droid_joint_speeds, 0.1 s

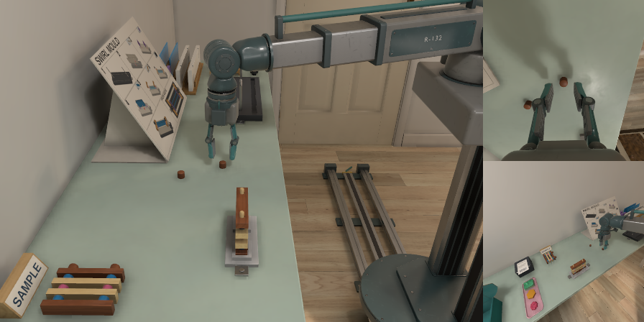R joints -15 87 104 100 0 -86 -68, 693 168 43, 0 0 -100, -99 13 0, 37. Torso joints 680. Camera 649 1088 554, 0 -86 -50, -100 0 1

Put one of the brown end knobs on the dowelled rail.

[0.01, -0.05, 0.001, 0.001, 0.00, 0.05, -0.01, 0.61, -0.001]
